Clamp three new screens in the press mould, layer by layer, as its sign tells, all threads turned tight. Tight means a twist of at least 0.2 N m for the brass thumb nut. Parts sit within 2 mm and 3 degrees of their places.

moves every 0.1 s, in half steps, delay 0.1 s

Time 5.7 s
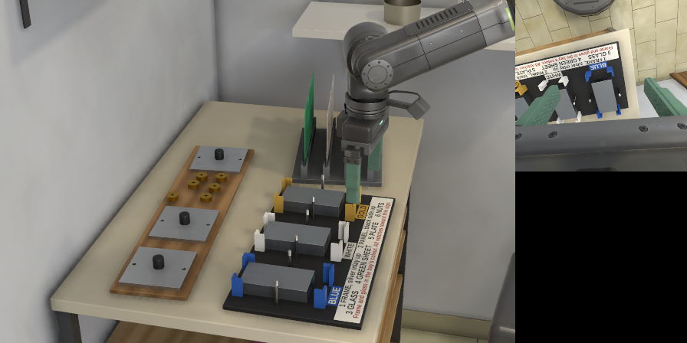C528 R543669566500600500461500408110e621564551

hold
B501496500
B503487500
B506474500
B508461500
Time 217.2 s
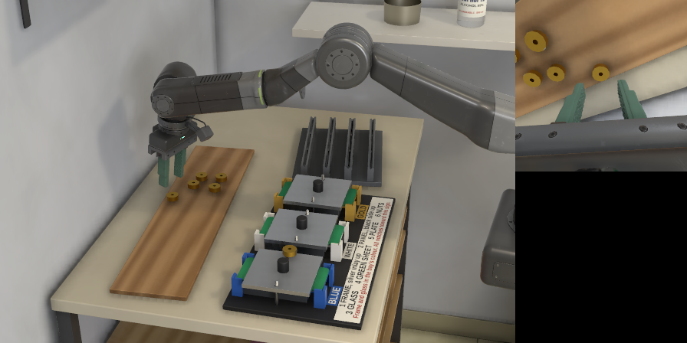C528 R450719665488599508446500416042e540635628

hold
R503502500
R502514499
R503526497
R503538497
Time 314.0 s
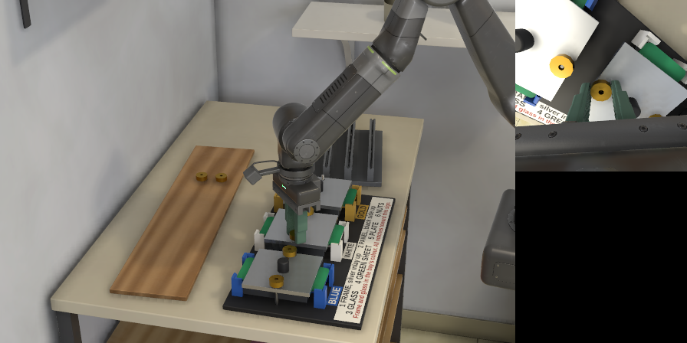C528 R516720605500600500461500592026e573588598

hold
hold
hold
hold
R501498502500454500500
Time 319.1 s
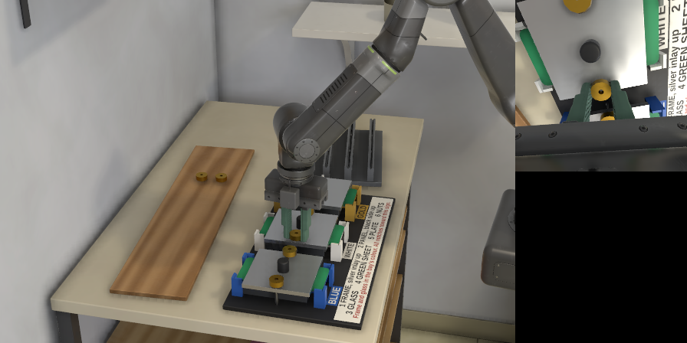C528 R516720605500600500588500452024e573588598

R504500502500610500500
R504500502500610500500
R504500502500610500500
R504500502500610500500
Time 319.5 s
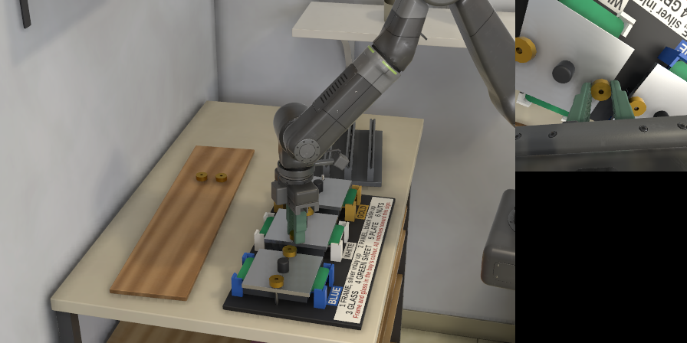C528 R516720605500600500524500403024e573588598

R504500502500610500500
R504500502500610500500
R504500502500610500500
R504500502500610500500
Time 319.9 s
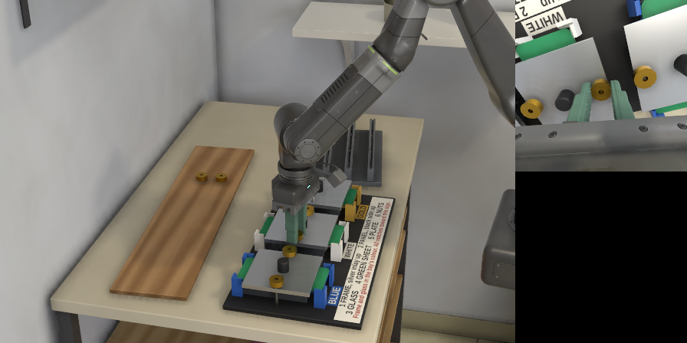C528 R516720605500600500445500417024e573588598

R504500502500610500500
R504500502500610500500
R503500500499610498500
R503500500499610498500
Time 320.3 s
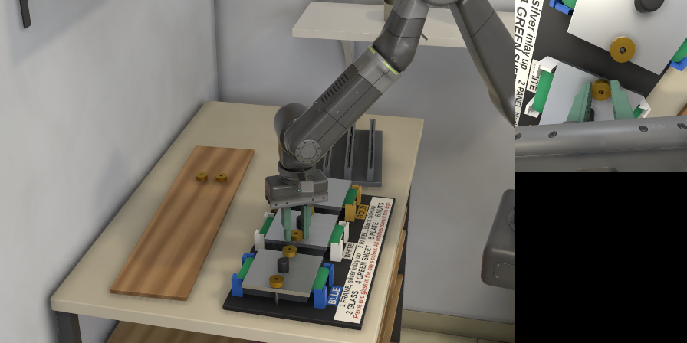C528 R516720605500600500401500485024e573588598

R503500500500610500500
R503500500500610500500
R503500500500610500500
R503500500500604500510
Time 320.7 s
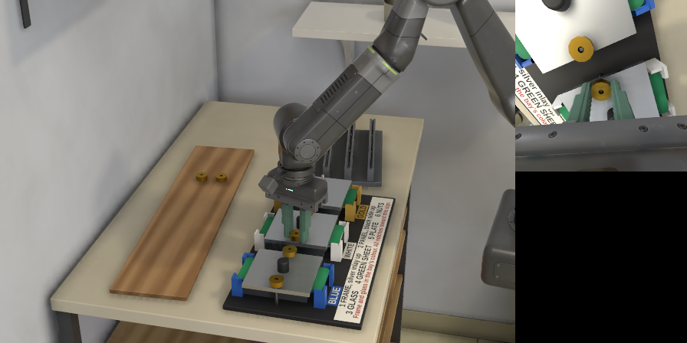C528 R516720605500600500422500563024e573588598

R503498500500566500500
hold
R503498500500504500500
hold
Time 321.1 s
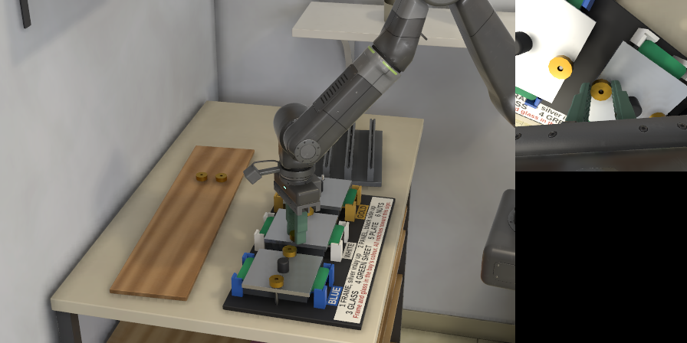C528 R516720605500600500462500592034e573588598

hold
hold
hold
R501500502500452500500
R501500502500406500500
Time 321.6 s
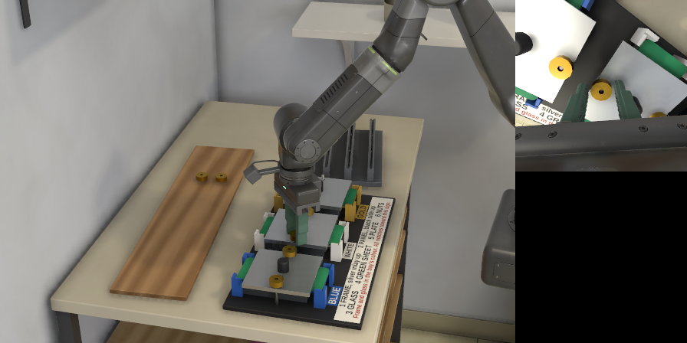C528 R516720605500600500458500591034e573588598

R503498500500392500500
R503496500500390500500
R504498502500390500500
R501498502500390500500
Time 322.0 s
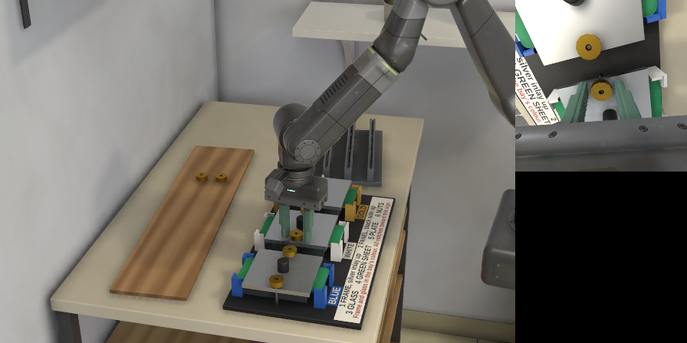C528 R516720605500600500405500531034e573588598

R501498502500390500500
R503498500500390500500
R503498500500390500500
R503498500500390500500
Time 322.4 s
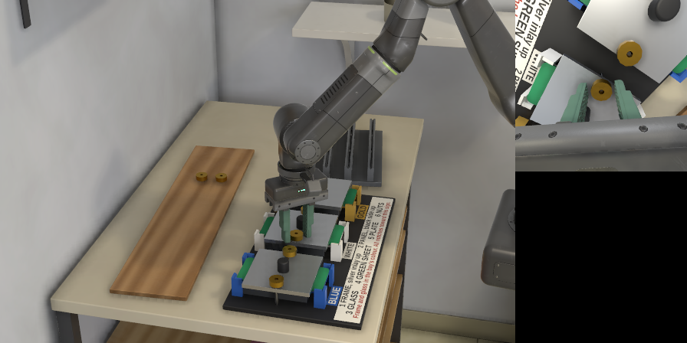C528 R516720605500600500413500451034e573588598

R503500500500390500500
R503500500500390500500
R501498502500390500500
R501498502500390500500
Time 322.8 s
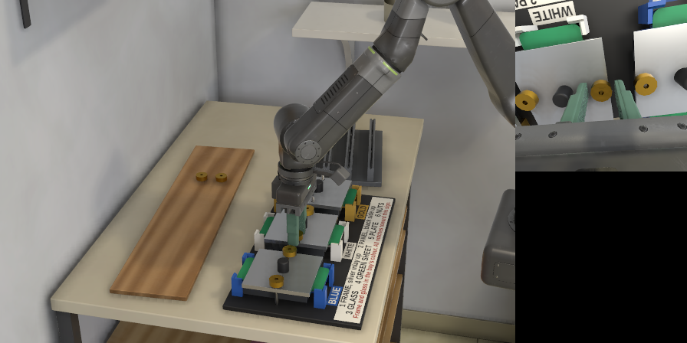C528 R516720605500600500478500403034e573588598

R503498500500390500500
R503498500500388500500
R503498500500388500500
R501498502500390500500
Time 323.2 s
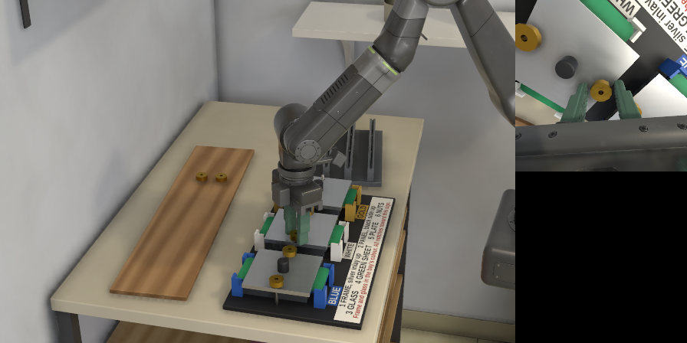C528 R516720605500600500558500418034e573588598

R501498502500390500500
R503498500500390500500
R503498500500390500500
R503498500500390500500
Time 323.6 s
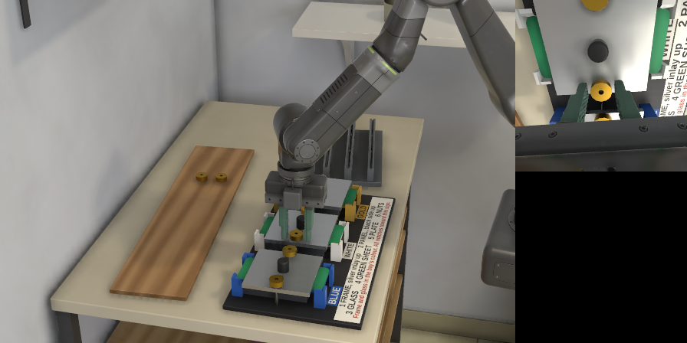C528 R516720605500600500599500488034e573588598

R503498500500390500500
R503498500500390500500
R501498502500390500500
R501500502498390501500
